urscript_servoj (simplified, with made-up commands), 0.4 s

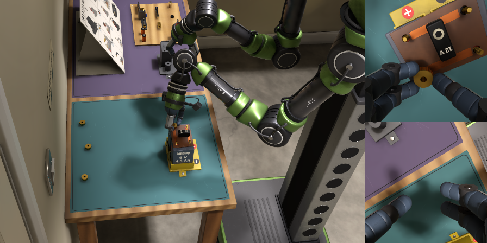R joints 2 -9 135 -16 -89 -161, 422 -261 172, 0 0 -100, -90 44 0, 30, tips 0 -24 146, 12 23 147, -12 23 146. L joints -36 15 101 -44 -113 -102, 486 16 135, 0 0 -100, 48 88 0, 13, tips 0 14 145, 12 -16 146, -12 -14 146. Torso joints 709. Base. Camera 677 1080 1365, -14 -65 -75, -99 14 6
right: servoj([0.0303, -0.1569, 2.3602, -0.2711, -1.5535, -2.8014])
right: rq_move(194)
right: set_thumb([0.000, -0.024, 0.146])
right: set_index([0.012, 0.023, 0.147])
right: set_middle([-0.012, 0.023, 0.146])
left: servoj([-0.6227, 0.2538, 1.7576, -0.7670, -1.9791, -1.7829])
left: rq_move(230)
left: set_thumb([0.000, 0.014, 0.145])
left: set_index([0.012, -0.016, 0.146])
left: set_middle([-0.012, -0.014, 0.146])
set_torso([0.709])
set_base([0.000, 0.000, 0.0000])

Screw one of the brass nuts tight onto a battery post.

right: servoj([0.0294, -0.1574, 2.3610, -0.2718, -1.5538, -2.8008])
right: set_thumb([0.000, -0.025, 0.146])
right: set_middle([-0.012, 0.023, 0.147])
left: servoj([-0.6164, 0.1751, 1.8447, -0.6661, -1.7344, -2.0768])
left: rq_move(255)
left: set_thumb([0.000, 0.008, 0.143])
left: set_index([0.012, -0.008, 0.143])
left: set_middle([-0.012, -0.011, 0.144])
set_base([0.000, 0.000, 0.0001])
